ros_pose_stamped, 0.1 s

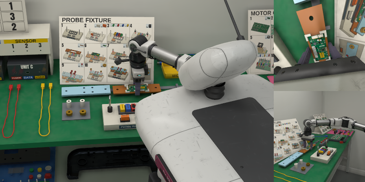R 849 -66 20, 0 0 -100, 97 -26 0, 57. Camera -642 568 1205, 74 -32 -60, -37 -93 3
pose: {position: {x: 0.8493, y: -0.0663, z: 0.0201}, orientation: {x: -0.792, y: -0.610, z: -0.001, w: 0.002}}
gripper: {position: 0.0571}

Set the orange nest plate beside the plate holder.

pose: {position: {x: 0.8494, y: -0.0663, z: 0.0201}, orientation: {x: -0.792, y: -0.610, z: 0.000, w: 0.002}}
gripper: {position: 0.0721}
